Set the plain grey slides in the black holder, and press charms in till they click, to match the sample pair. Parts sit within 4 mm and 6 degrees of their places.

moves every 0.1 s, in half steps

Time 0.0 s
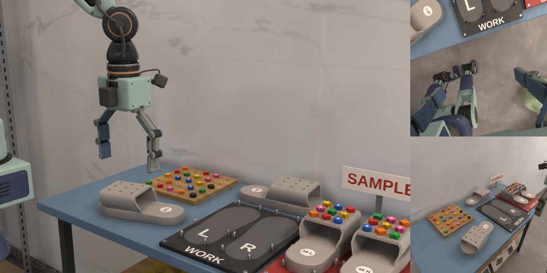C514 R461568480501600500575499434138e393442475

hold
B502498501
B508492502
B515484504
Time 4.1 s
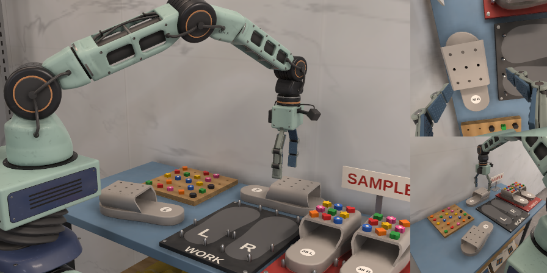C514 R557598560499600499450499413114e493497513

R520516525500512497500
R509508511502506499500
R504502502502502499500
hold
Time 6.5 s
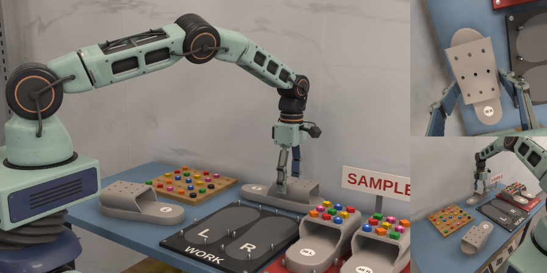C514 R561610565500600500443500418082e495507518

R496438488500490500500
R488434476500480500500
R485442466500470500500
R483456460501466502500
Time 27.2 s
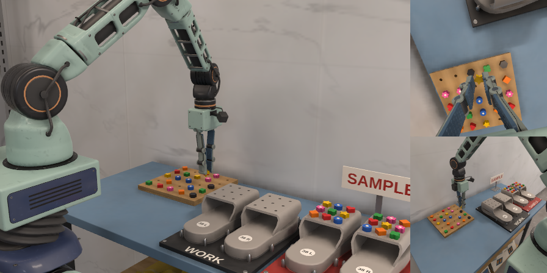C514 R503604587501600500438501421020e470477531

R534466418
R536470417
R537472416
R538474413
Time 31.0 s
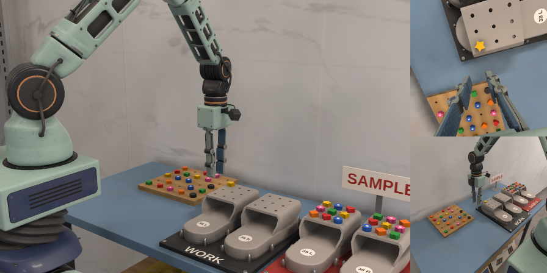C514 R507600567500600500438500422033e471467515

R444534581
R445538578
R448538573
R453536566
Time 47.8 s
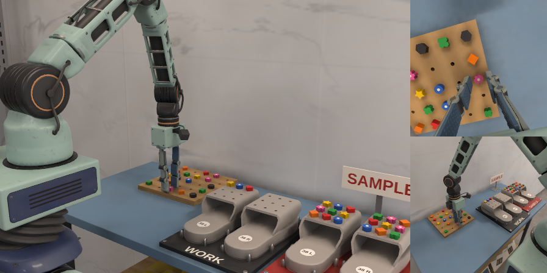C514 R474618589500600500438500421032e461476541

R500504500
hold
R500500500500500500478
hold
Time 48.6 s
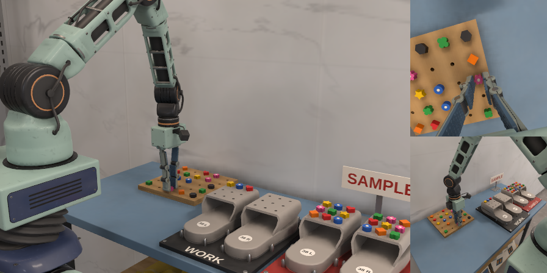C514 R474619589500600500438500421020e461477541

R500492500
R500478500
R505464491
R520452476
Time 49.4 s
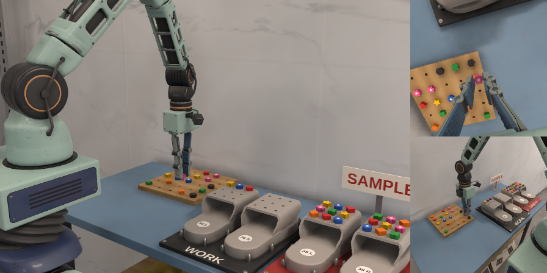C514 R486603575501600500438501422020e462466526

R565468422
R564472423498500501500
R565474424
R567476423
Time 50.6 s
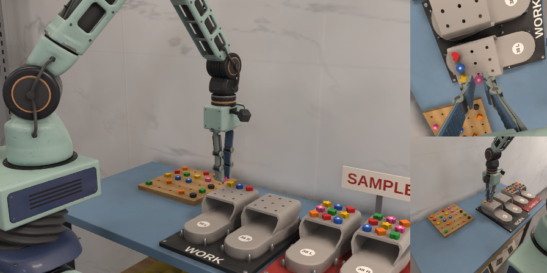C514 R513595544500600500437500422020e469461502

hold
R500512500
R501524502500498500500
R501526502
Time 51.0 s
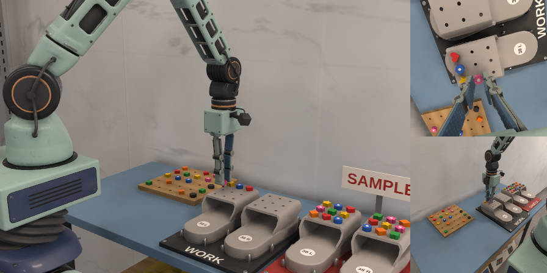C514 R513598544500600500438500422020e470462503

R500520500
R500518500
R500520500
R500518500
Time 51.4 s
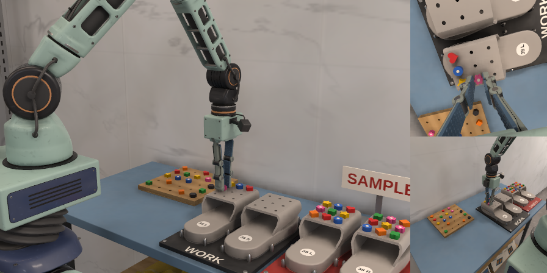C514 R513601544500600500438500422020e472464504

R500518500
hold
hold
R500510500
R500502500500500500510
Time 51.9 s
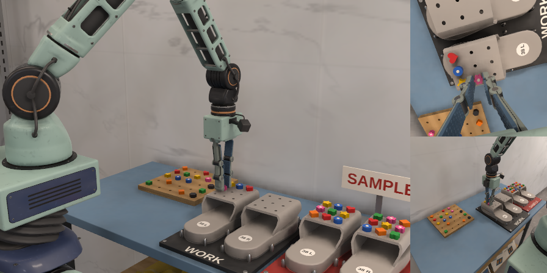C514 R513601544500600500438500422020e472464505

R500502500500500500506
R500500500
hold
R501496502
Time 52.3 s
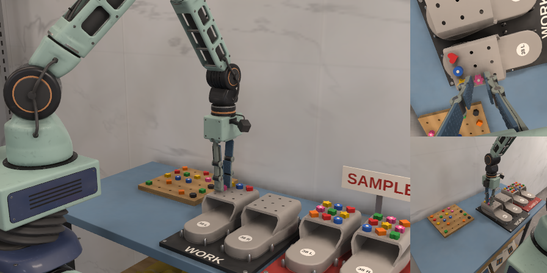C514 R513601544500600500438500422026e472464505

R500486503
R498474507500500500507
R489474527
R481482553
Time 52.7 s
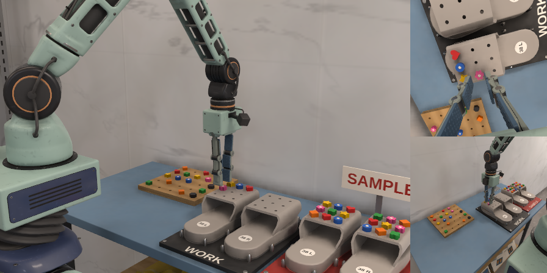C514 R512597546500600500438500422032e469462505

R475498574
R473514581e505520545
R473526584
R471532582
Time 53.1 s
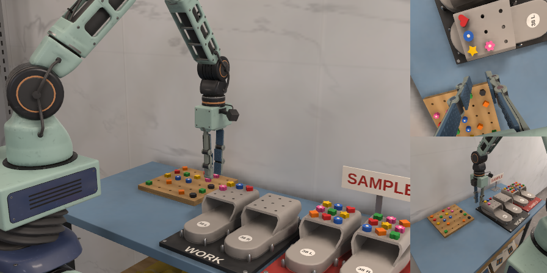C514 R506599563500600500438500422033e470466515

R472536579
R475540577
R479542566
R483540552
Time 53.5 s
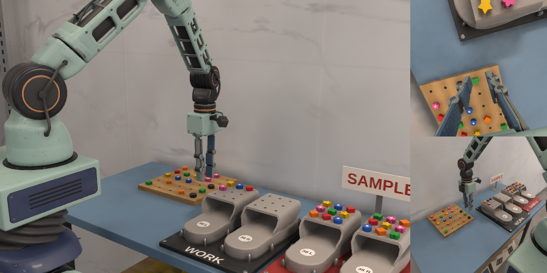C514 R500608580500600499438499422033e470474527

R488534533502498499500
R495524517
R497514505
R498504501
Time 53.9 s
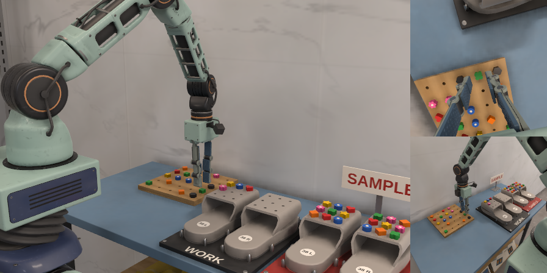C514 R499613584500600500438500421033e471478532

hold
hold
R500514500
R503528500
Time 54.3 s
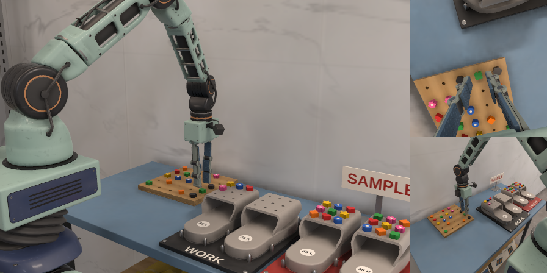C514 R499614584500600500438500421033e471479533

R503528500
R502518499
R500510500
R500504500
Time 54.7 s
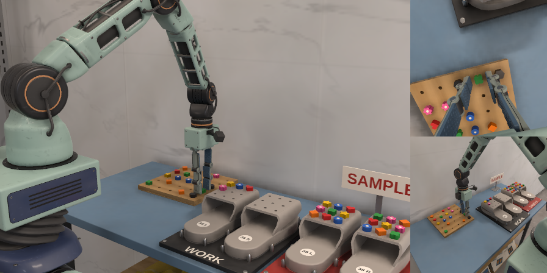C514 R499618584500600500438500421033e472482534

hold
R500498500500500500475
R500500500
hold
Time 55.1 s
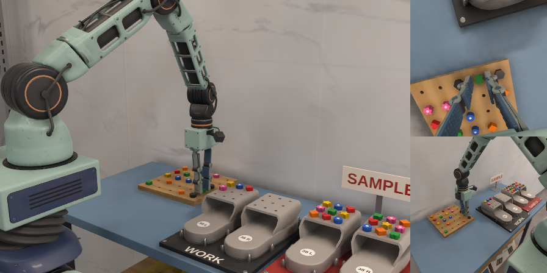C514 R499619584500600500438500421022e472482534

hold
hold
hold
R500498500
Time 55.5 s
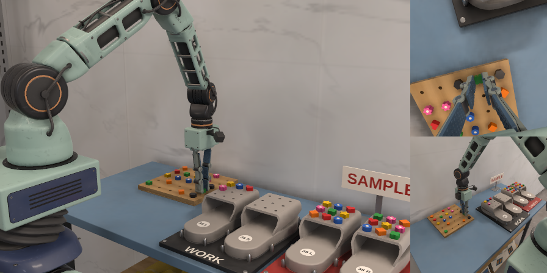C514 R499619584500600500438500421017e472482534

R500484500e501492489
R500468497
R508454481
R515444465
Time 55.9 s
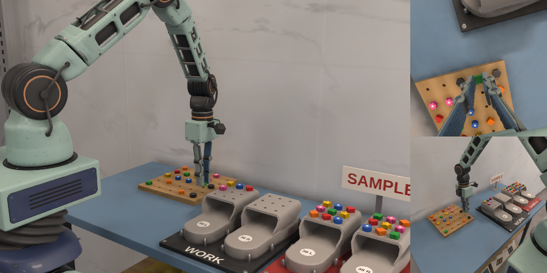C514 R500611582500600500438500421017e471478531

R527440437
R534442418498502501500
R538450410
R540456409e501466428
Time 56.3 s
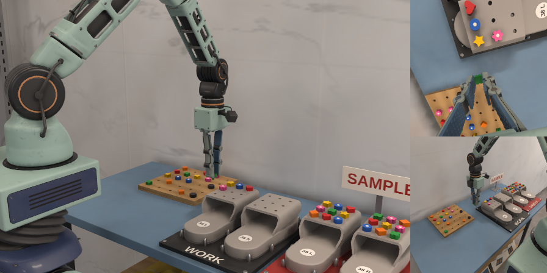C514 R508599565500600500438501422017e470467517

R540462406e502472429
R543468404e498476437
R538478413
R532490428
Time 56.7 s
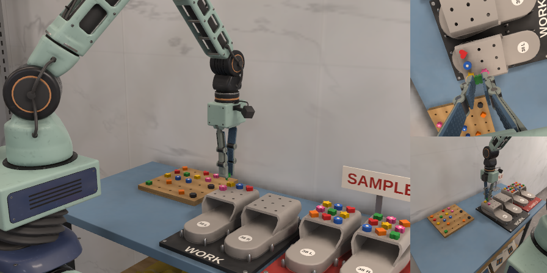C514 R516593545500600500438500422017e470462503

R521504450500502500500
R512512470
R506510488
hold
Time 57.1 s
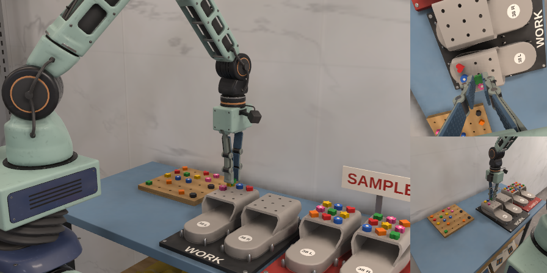C514 R519595539500600500437500422017e471462500

hold
hold
R500512500
R500524500500498500500
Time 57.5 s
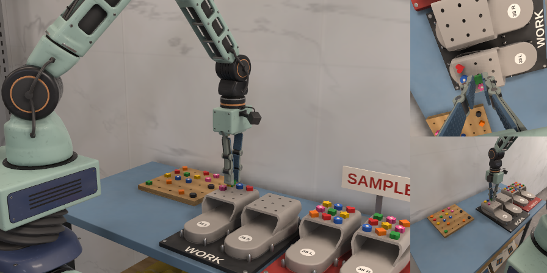C514 R519596539500600500437500422017e471463500

R498526501
R498520501
R500518500
R500518500
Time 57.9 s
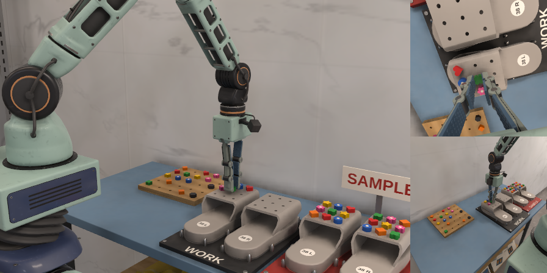C514 R518601539500600500438500422017e474465501

R500518500
R500518500
hold
hold
R500510500
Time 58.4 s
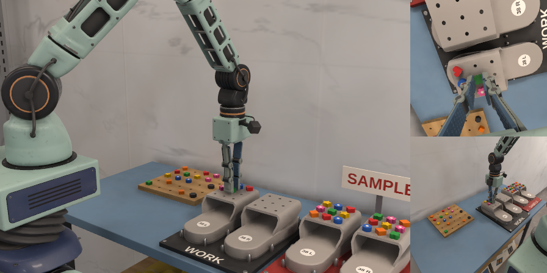C514 R518601539501600500438501422017e474466502

R500504500500500500510
R500502500500500500506
hold
hold
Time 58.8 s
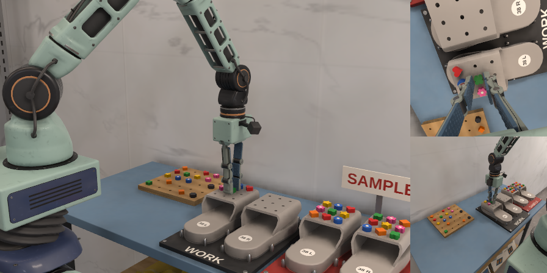C514 R518602539500600500438500422023e474466502

R500496503
R499482506
R497470513500500500509
R489472540
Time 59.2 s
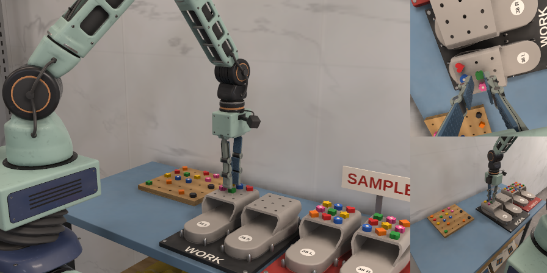C514 R518597542501600500438501422029e472464502

R478484572e493502529
R472496592
R469504602
R469512608
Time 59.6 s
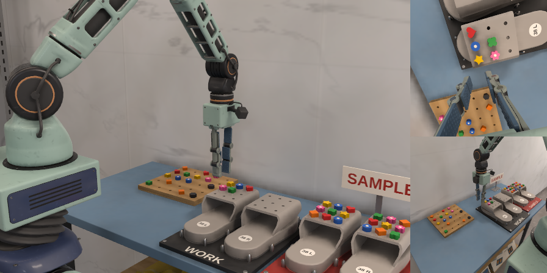C514 R512597562500600500438500422032e471466511

R470516606
R469518608
R469520605
R469524605e502542563
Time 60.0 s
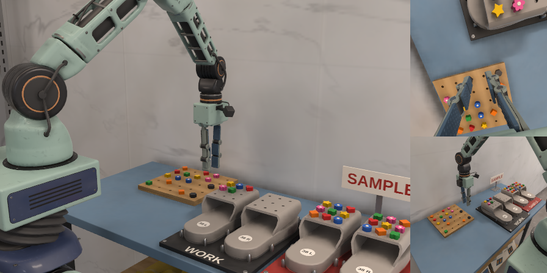C514 R505601585500600500438500422032e470473526

R469526602e499548562
R470530604e494552566
R469532602e490556567
R473534588e488554558
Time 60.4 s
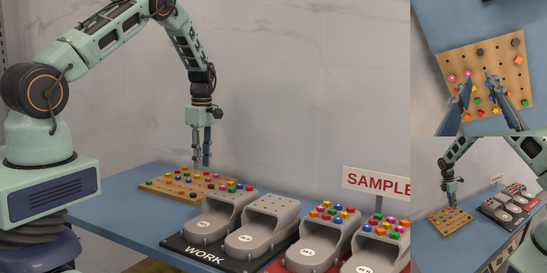C514 R498607607499600499438499422032e469484540

R478534572e491552549
R486528547
R493522529
R497514513
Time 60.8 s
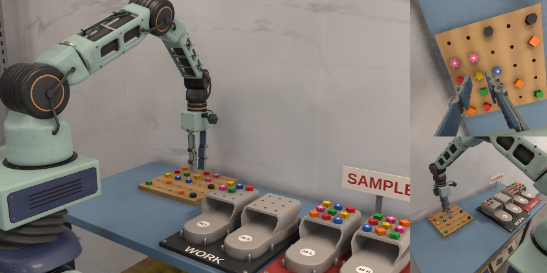C514 R495613616500600500438500422032e468494549

hold
hold
hold
R502512499
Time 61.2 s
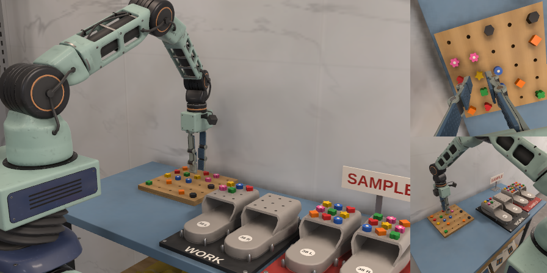C514 R495613616500600500438500422032e468494549

R500526497
R499528498
R500518500
R500508500
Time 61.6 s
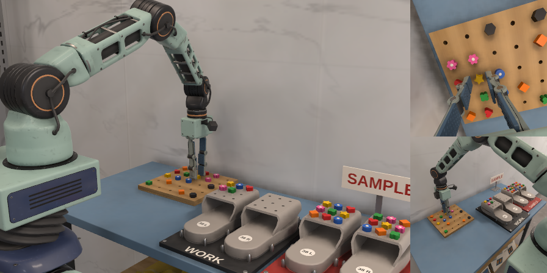C514 R495618616500600500438500422032e468497550

hold
R500500500
R500500500500500500478
hold
hold
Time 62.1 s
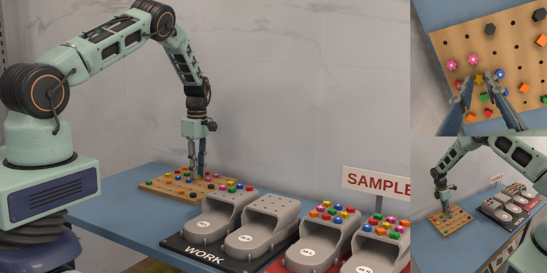C514 R495618616500600500438500422022e468497550

hold
hold
hold
R500498500
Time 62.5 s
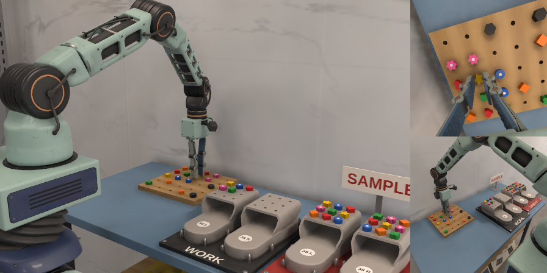C514 R495618616500600500438500422020e468497550

R500486500
R502470496
R508458478
R516452453
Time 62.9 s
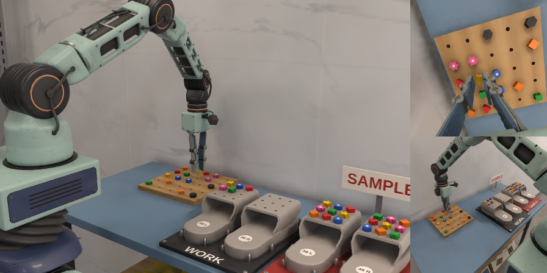C514 R496612613500600501438501422019e468492548

R525454429
R531458411e515442436
R533464404e517448432
R535468403e513452433
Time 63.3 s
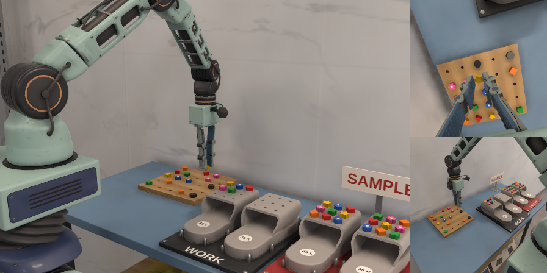C514 R503603594500600501438501422019e470479534

R536470401e508458434
R536474401
R535476400
R535478400
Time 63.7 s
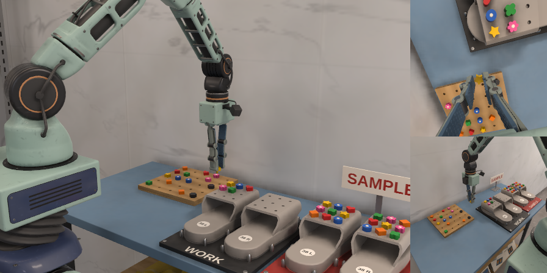C514 R511597572500600501438501422019e471470520

R535480400
R535482400
R536484399e504482438
R538488400498502501500e505486439
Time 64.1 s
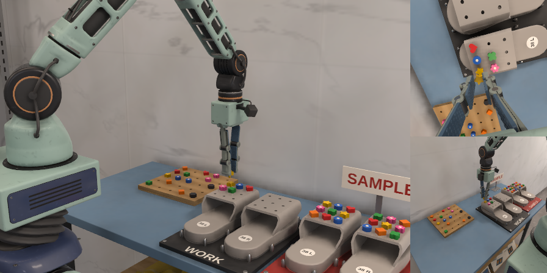C514 R518594553500600501438501422019e471465507

R532494410e505490449
R525500426
R519508447
R512512470
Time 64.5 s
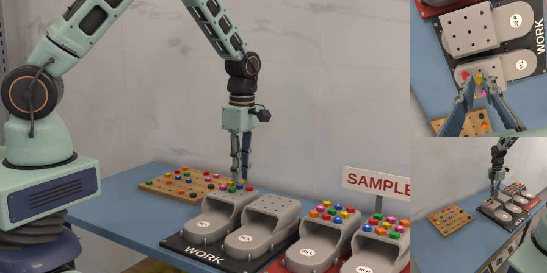C514 R524594536500600500437500422019e473464498

R506510488
R502504496
hold
hold
R498508501
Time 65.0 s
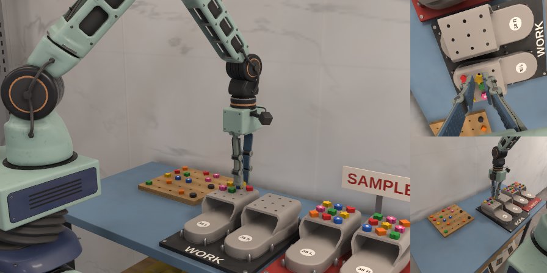C514 R525595535500600500437500422019e473464497

R498518501
R498520501
R498518501
R500518500
